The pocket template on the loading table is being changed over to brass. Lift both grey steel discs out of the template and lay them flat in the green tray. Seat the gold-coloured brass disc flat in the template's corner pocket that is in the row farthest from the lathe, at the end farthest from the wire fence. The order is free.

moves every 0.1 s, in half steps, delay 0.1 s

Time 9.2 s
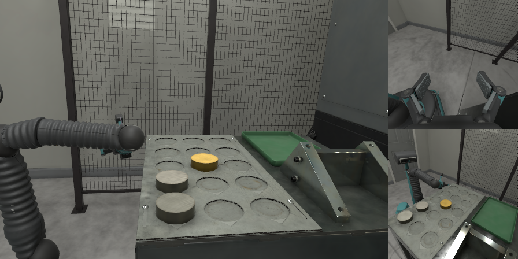C515 R430586493458545579586492550096e358565443

hold
R488492504
R470478509
R466462511
R482450505
R494456502
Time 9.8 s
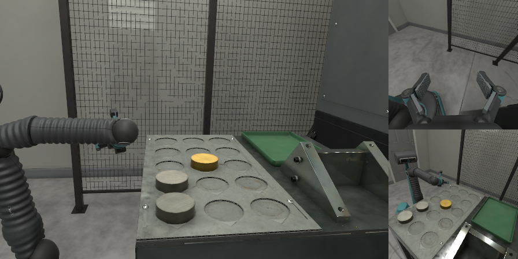C515 R424578495458546579586492550096e353566443

hold
R500496500
hold
hold
R500496500
R500484500e500484500
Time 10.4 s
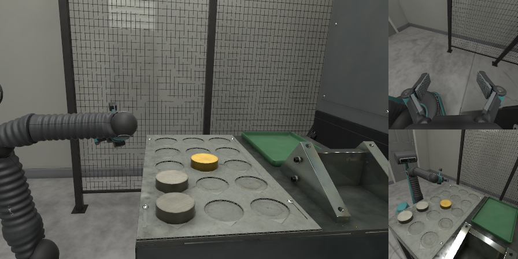C515 R424576495458545579586492550096e354565443

R500468500e500466500
R500454500e500456500
R500446500e502456500
R500452500e502458500
R500460500e500460500
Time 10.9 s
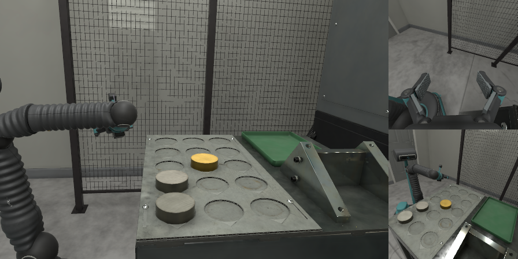C515 R424565495458545579586492550096e354555443

R500460500e500460500
R500458500e500458500
R500458500e500458500
R500460500e500458500
R500470500e498458500
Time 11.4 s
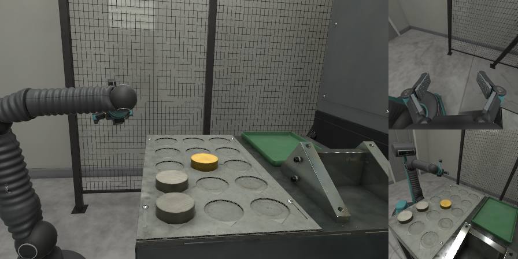C515 R424554495458545579586492550096e354544443

R500486500e498472500
hold
hold
hold
hold
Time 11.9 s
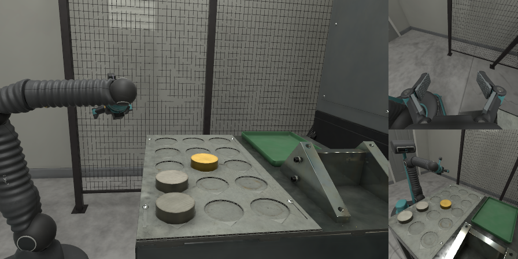C515 R424551495458545579586492550096e354541443

R508496488500508500500
R517496475500518502500
R526494463498528504500
R530494455498532504500
R532492451498536502500
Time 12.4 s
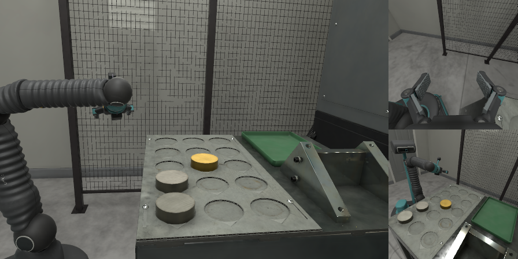C515 R429550488472545585594495534096e351541446

R534494449498538502500
R534494449496538504500
R536494447496536504500
R536494447498538504500
R536494447498538504500
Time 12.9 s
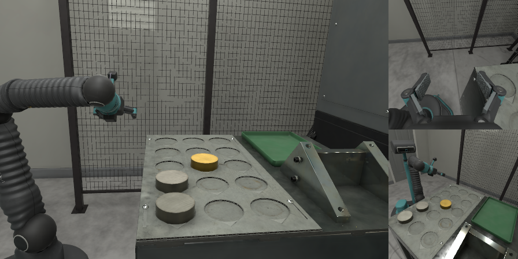C515 R439548473501547588600498500096e349542453

R534494449498538502500
R536496447496538502500
R534496447496538504500
R534496447498538504500
R534496447498538504500
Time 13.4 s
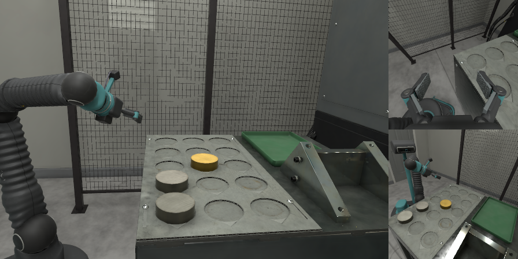C515 R448547459529549582594501466096e350542458

R536498447498538504500
R536498445496538502500
R534498445496538502500
R534498445498538504500
R536500447498540504500
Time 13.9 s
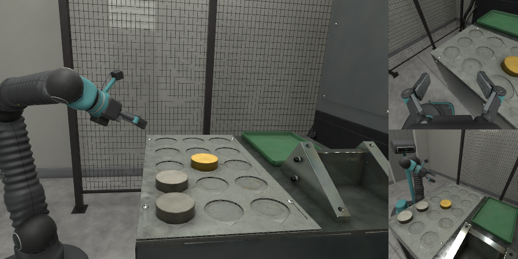C515 R457546445553552567577503436096e351542461

R534500445496540504500
R532500445496538502500
R534500445498538502500
R534502445498538504500
R534502445496538504500
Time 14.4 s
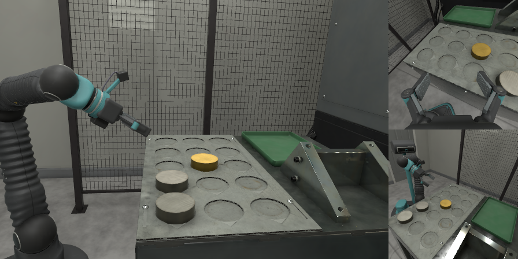C515 R466547430571555544550504414096e352542462

R534502443496540502500
R534502445496540502500
R532504445498538504500
R532504445498538504500
R534504443496540504500
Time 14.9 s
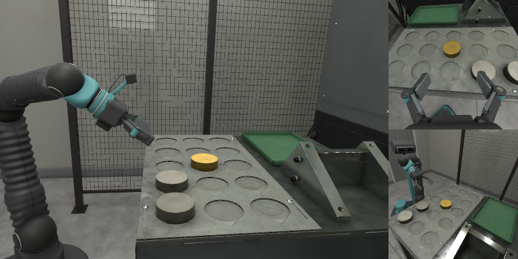C515 R475548415579559516517503402096e353542459

R534504445496538502500
R532504445498538502500
R530504447498538504500
R528504451496534504500
R524502463496526502500
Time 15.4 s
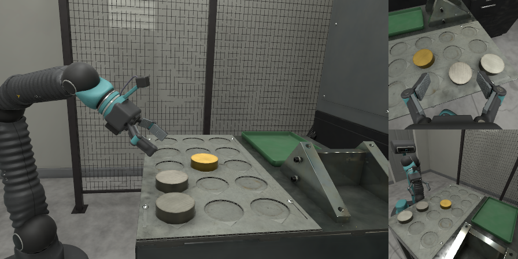C515 R483549400578562488484501401096e358540454

R517502475498520500500
R509500486
hold
hold
hold
R504526502
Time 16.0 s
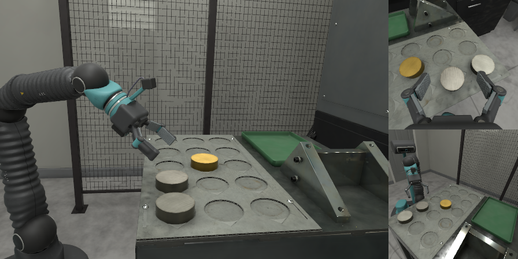C515 R485549397576561480475500403096e359540452

R510552502
R514566503
R514566501
R514556499
R512540498
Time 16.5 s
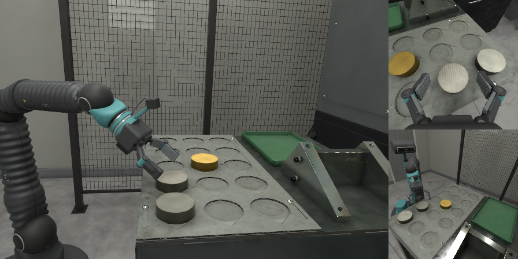C515 R488563397576561480475500403096e359540452

R506520498
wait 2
R500500500500500500460
R500500500500500500460
R500500500500500500460
hold
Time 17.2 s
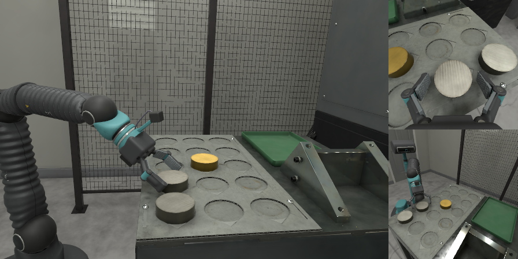C515 R490567397576561480475500403096e359540452

hold
R500500500500500500460
R500500500500500500460
R500500500500500500490
R500496500500500500490
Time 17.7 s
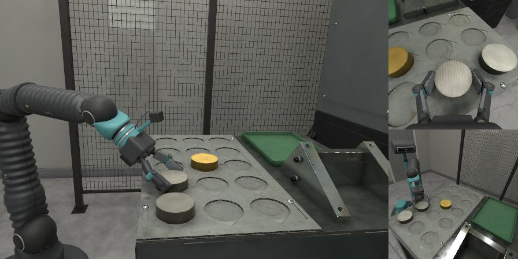C515 R490567397576561480475500403076e359540452

R500482500500500500490
R500462500
R498444500
R498440500
R498460500
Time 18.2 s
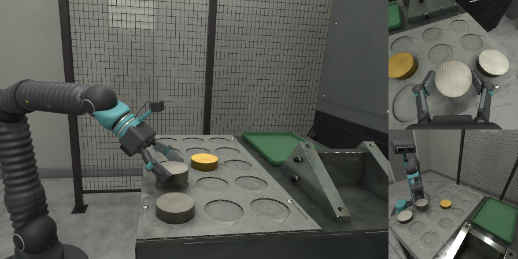C515 R490558397576562481475500403076e361540451

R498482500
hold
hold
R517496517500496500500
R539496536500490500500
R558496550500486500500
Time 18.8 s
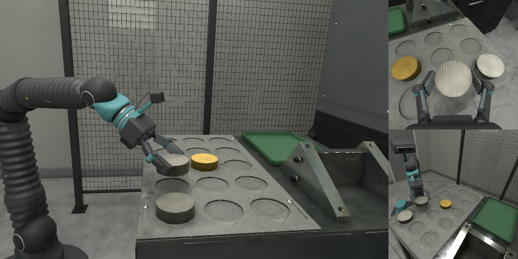C515 R492556399576562482477500403076e363539449

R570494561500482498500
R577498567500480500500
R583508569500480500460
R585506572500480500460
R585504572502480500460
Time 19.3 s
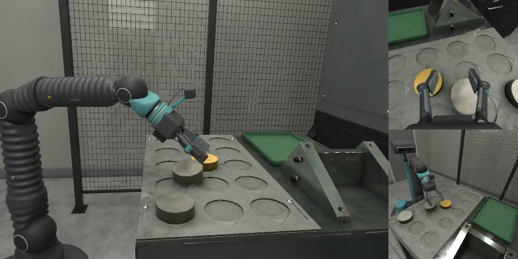C515 R512556416578562494493499400066e377538443

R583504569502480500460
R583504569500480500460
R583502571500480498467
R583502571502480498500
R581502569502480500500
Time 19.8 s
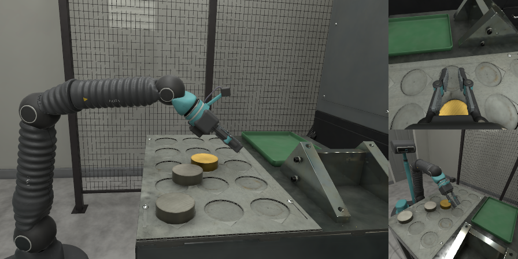C515 R534555435578562508510500401007e398541442

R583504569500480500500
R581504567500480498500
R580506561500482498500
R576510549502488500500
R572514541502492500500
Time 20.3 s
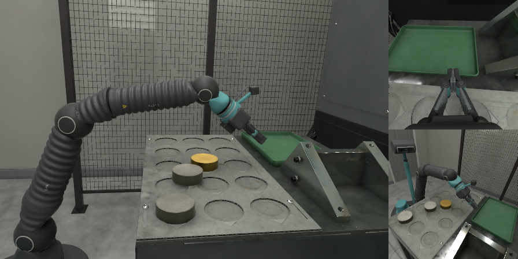C515 R556556452576562521527499404000e422550443

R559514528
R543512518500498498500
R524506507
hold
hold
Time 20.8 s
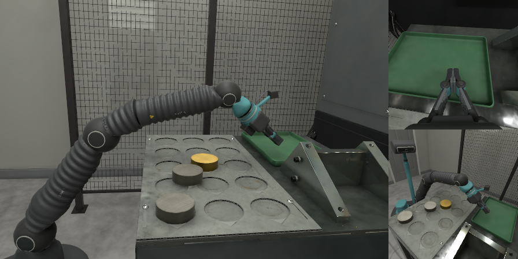C515 R568559458575562523529500404000e434557444

hold
R481498487500502500540
R457496472500506500540
R434492455500510500540
R422496447500512500540
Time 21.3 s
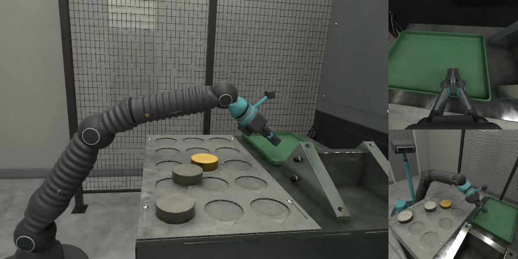C515 R562559454576561521526500404005e423550443

R414494442500512500540
R412496440500512500540
R412496440500514502540
R410494440500514502528
R412496440498514502500
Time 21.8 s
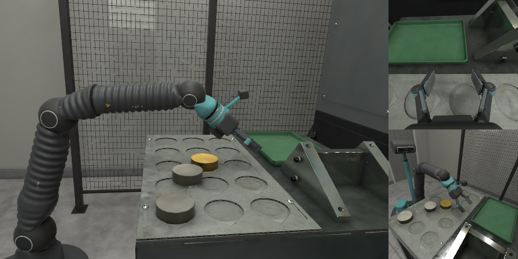C515 R539558438578561512515500401096e397541441

R412496438498514502500
R412496440500512502500
R412494440500512502500
R412494438500514502500
R412494438498514502500
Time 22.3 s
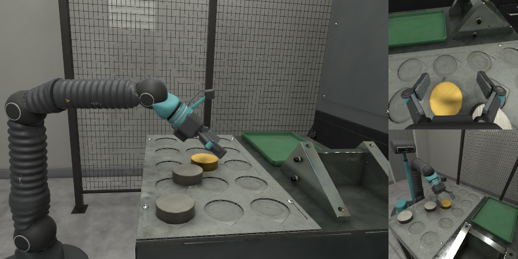C515 R515556422579561503503500400096e375538444

R416496443498514502500
R424496447500512502500
R440496458500510502500
R457498470500508502500
R479500485
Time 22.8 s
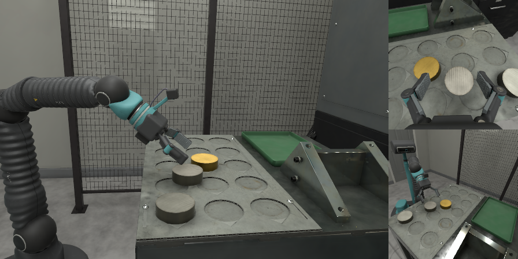C515 R495555408579561494493500400096e362539450

hold
R502500500
hold
R502502500
R508514498
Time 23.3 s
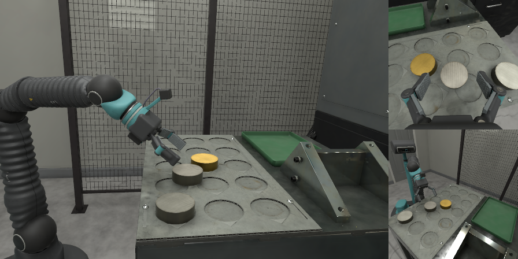C515 R494555407579562493492500400096e362539450

R516530497
R518538497
R516538497
R512532498
R508524498
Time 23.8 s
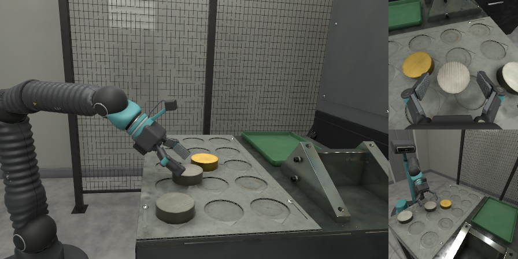C515 R498564406578562493492500400096e364539449

R504512498
hold
R500500500
R500500500500500500460
R500500500500500500460
R500500500500500500460
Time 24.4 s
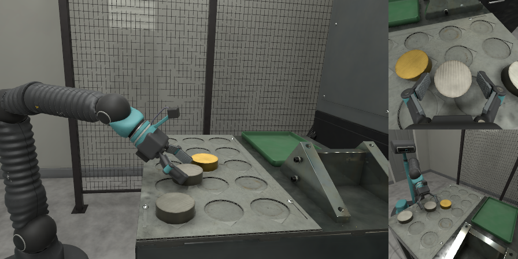C515 R498566406579562493492500400095e365539448

R500500500500500500460
R500500500500500500460
R500500500500500500490
R500496500500500500490
R500482500500500500490
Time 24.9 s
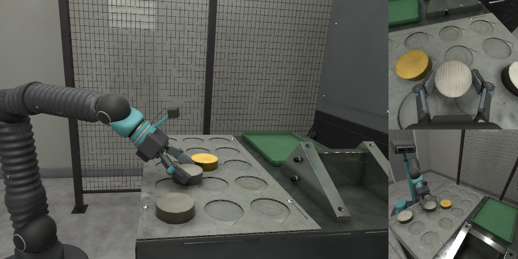C515 R498566406578562494492500400076e365539448

R500464500
R498444500
R496440502
R496458500
R498482500
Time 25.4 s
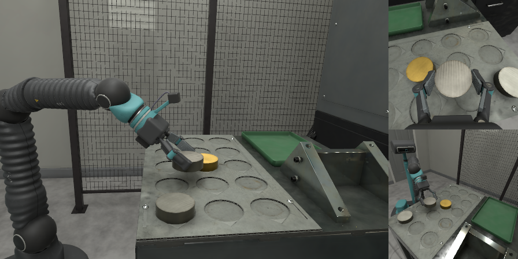C515 R498556406578562494492500400076e366539448

hold
hold
R517496515500498498500
R539496532500494498500
R558496548500488500500
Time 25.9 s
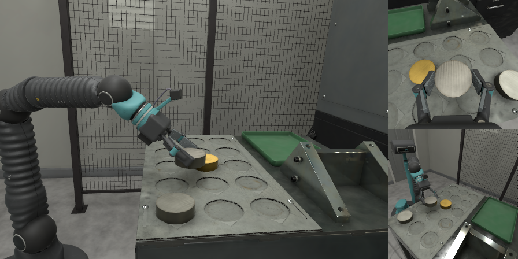C515 R503556409579562495493500400076e368539446

R570496559500486500500
R579496565500486500500
R581496567500484498500
R579496567500484498500
R579496567500484498500
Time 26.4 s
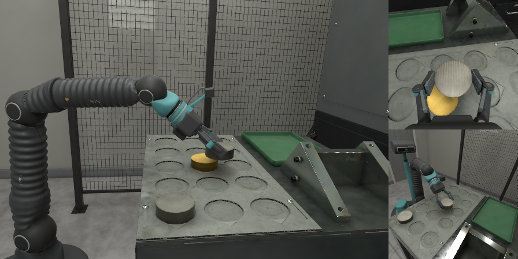C515 R523556426578562505507500400076e385539442

R581494569500484498500
R581494569500482498500
R581496567500484498500
R579496565500484498500
R579496563500484498500
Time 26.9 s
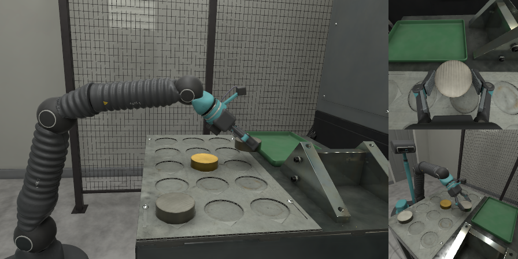C515 R546556444576562517521500402076e408544442

R578498559500486498500
R576504549502490498500
R568508539502494498500
R557510524
R541506518500498498500
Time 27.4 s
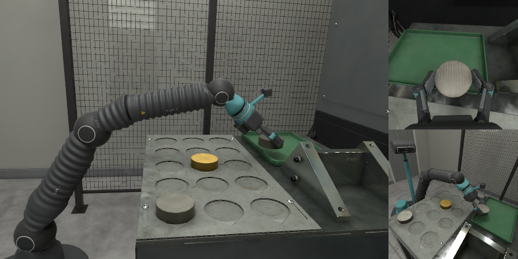C515 R565558457575562523529500404076e430555444

R520500507
R504496500
hold
hold
hold
hold
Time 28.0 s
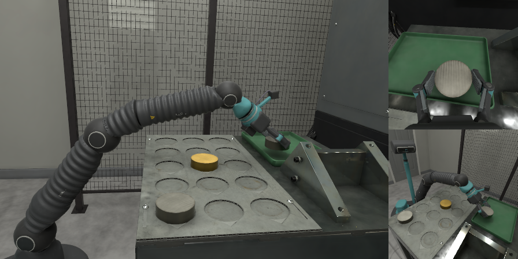C515 R568559458575562523530500405076e434557444

hold
R496492500
hold
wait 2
R508510502
R516522503
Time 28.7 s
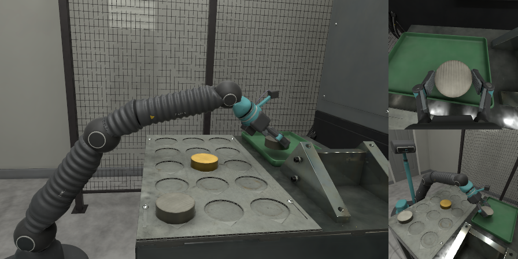C515 R568560458575562523530500405076e434557444

R518530503
R510524502
R504514502
R500508500500500500514
R498500500500500500509
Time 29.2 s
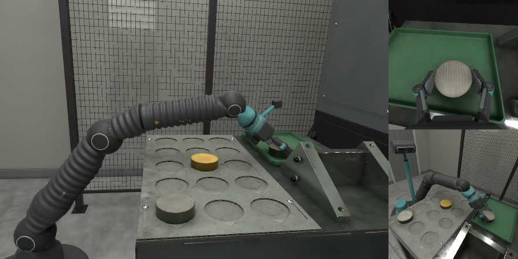C515 R572566458575562524530500405076e435558444

R498500500
hold
hold
hold
hold
hold
